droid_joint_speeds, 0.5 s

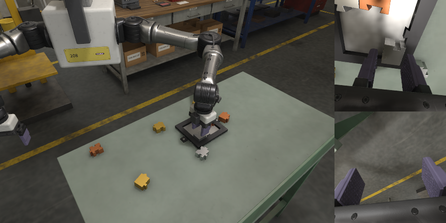R joints 85 47 -86 102 -93 91 -125, 529 -240 99, 0 0 -100, 0 -100 0, 94. L joints 83 65 -89 89 87 -84 141, 535 456 60, 0 0 -100, 89 46 0, 40. Torso joints 280. Base. Camera 1139 226 690, -75 12 -65, 16 99 0

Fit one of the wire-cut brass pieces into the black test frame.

[0.00, 0.00, 0.00, 0.00, 0.00, 0.00, 0.00, 0.00, -0.07, 0.54, 0.06, 0.65, -0.02, 0.01, 0.29, 0.37, 0.000, 0.000, 0.000, 0.000]
